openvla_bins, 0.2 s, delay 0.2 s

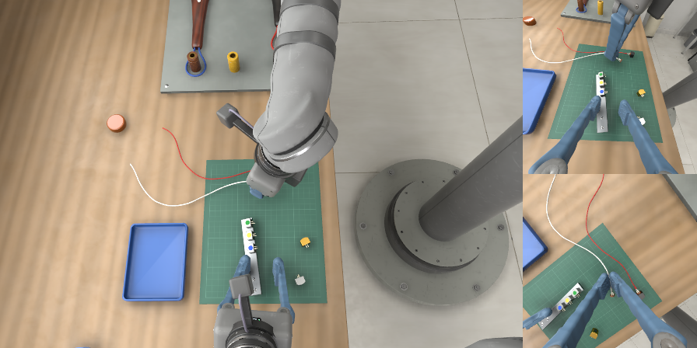R -1 17 714, -16 27 95, 47 -82 32, 0. L 0 155 660, 7 -40 91, 100 6 -5, 37. Camera 696, -3 -37 -93

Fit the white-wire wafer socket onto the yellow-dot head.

131 130 127 128 140 154 0 128 129 130 128 128 128 76
